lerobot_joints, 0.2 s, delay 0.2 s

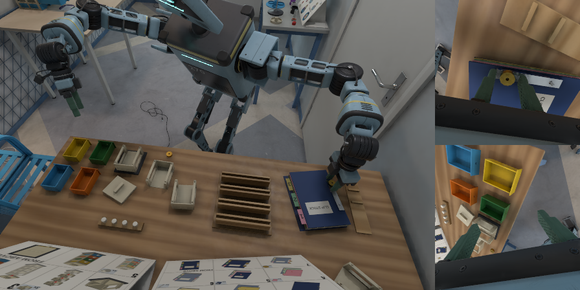R joints 151 44 -116 82 -60 65 64, 633 -244 962, 23 34 -91, -50 -76 -41, 100. L joints 96 103 -68 85 -84 86 -73, 323 704 851, -1 0 -100, 82 57 0, 38. Torso joints 315. Base. Camera 913 569 1583, -54 -33 -78, -54 84 2
{"right_j1.pos": 150.9, "right_j2.pos": 43.7, "right_j3.pos": -116.1, "right_j4.pos": 82.5, "right_j5.pos": -59.6, "right_j6.pos": 64.7, "right_j7.pos": 64.5, "right_grip.pos": 91, "left_j1.pos": 95.7, "left_j2.pos": 103.2, "left_j3.pos": -68.4, "left_j4.pos": 84.8, "left_j5.pos": -83.9, "left_j6.pos": 85.7, "left_j7.pos": -72.6, "left_grip.pos": 35, "t1.pos": 314.9, "forward.pos": 0.0, "left.pos": 0.0, "turn_left.pos": 0.0}

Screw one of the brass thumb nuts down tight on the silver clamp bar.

{"right_j1.pos": 150.5, "right_j2.pos": 43.7, "right_j3.pos": -116.2, "right_j4.pos": 82.5, "right_j5.pos": -59.6, "right_j6.pos": 64.4, "right_j7.pos": 64.4, "right_grip.pos": 91, "left_j1.pos": 98.5, "left_j2.pos": 103.0, "left_j3.pos": -71.0, "left_j4.pos": 84.7, "left_j5.pos": -84.2, "left_j6.pos": 85.6, "left_j7.pos": -24.5, "left_grip.pos": 35, "t1.pos": 318.1, "forward.pos": -0.1, "left.pos": 0.0, "turn_left.pos": 0.0}
